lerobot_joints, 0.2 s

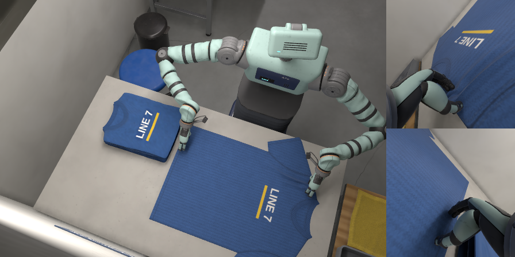R joints 28 77 -31 126 61 -75 80, 466 -308 17, 0 0 -100, 100 -1 0, 55, tips 13 6 105, 18 73 105, 4 73 105. L joints 21 66 -19 126 62 -85 74, 467 301 13, 0 0 -100, -100 0 0, 34, tips 13 -18 104, 18 -61 105, 4 -68 104. Torso joints 187. Base. Camera 975 -47 1546, -36 -15 -92, -36 93 -2
{"right_j1.pos": 28.1, "right_j2.pos": 77.2, "right_j3.pos": -30.7, "right_j4.pos": 126.3, "right_j5.pos": 61.3, "right_j6.pos": -75.2, "right_j7.pos": 80.4, "right_grip.pos": 68, "right_thumb_x.pos": 12.6, "right_thumb_y.pos": 5.6, "right_thumb_z.pos": 104.9, "right_index_x.pos": 17.7, "right_index_y.pos": 72.8, "right_index_z.pos": 105.1, "right_middle_x.pos": 3.5, "right_middle_y.pos": 73.4, "right_middle_z.pos": 105.3, "left_j1.pos": 21.2, "left_j2.pos": 65.5, "left_j3.pos": -19.2, "left_j4.pos": 125.7, "left_j5.pos": 62.2, "left_j6.pos": -84.9, "left_j7.pos": 73.9, "left_grip.pos": 42, "left_thumb_x.pos": 13.4, "left_thumb_y.pos": -18.1, "left_thumb_z.pos": 104.3, "left_index_x.pos": 17.7, "left_index_y.pos": -60.9, "left_index_z.pos": 104.6, "left_middle_x.pos": 3.6, "left_middle_y.pos": -67.5, "left_middle_z.pos": 104.4, "t1.pos": 187.2, "forward.pos": 0.0, "left.pos": 0.0, "turn_left.pos": 0.0}

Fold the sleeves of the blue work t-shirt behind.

{"right_j1.pos": 28.2, "right_j2.pos": 76.9, "right_j3.pos": -30.9, "right_j4.pos": 126.0, "right_j5.pos": 61.2, "right_j6.pos": -75.2, "right_j7.pos": 80.3, "right_grip.pos": 69, "right_thumb_x.pos": 12.6, "right_thumb_y.pos": 5.2, "right_thumb_z.pos": 104.9, "right_index_x.pos": 17.7, "right_index_y.pos": 73.1, "right_index_z.pos": 105.1, "right_middle_x.pos": 3.5, "right_middle_y.pos": 73.4, "right_middle_z.pos": 105.3, "left_j1.pos": 21.0, "left_j2.pos": 65.4, "left_j3.pos": -19.3, "left_j4.pos": 125.5, "left_j5.pos": 61.8, "left_j6.pos": -84.7, "left_j7.pos": 73.8, "left_grip.pos": 35, "left_thumb_x.pos": 13.0, "left_thumb_y.pos": -19.2, "left_thumb_z.pos": 104.1, "left_index_x.pos": 17.7, "left_index_y.pos": -58.7, "left_index_z.pos": 104.5, "left_middle_x.pos": 3.6, "left_middle_y.pos": -62.7, "left_middle_z.pos": 104.5, "t1.pos": 187.0, "forward.pos": -0.1, "left.pos": 0.0, "turn_left.pos": 0.0}
